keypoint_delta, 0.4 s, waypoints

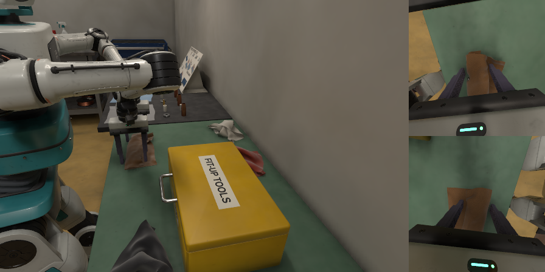R -253 498 753, 1 100 -1, -97 1 -24, 74. L -285 498 922, 0 100 1, 97 0 24, 68. Base. Camera 511, 1 46 89, 100 -3 0

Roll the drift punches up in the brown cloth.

R506502501483500496516499504 L503503502489501495510499500 B500500500
